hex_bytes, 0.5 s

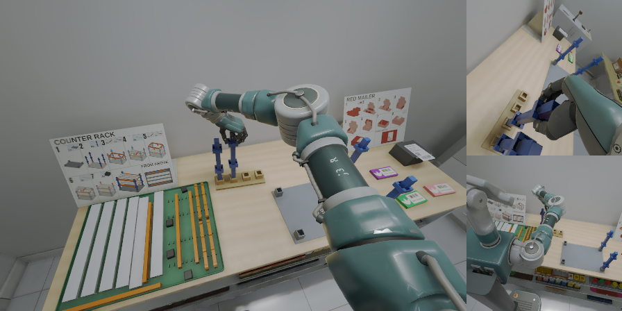R -2 480 544, 0 100 0, 98 0 17, 32, tips 14 22 124, 24 68 126, 5 69 125, -9 40 59, -21 40 53. Base. Head -15 46. Camera 1606, 0 72 69, 100 0 0

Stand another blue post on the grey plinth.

8007FC71B800800800D248008008008008008008008008007F58157E47FC8097F0800800800800800
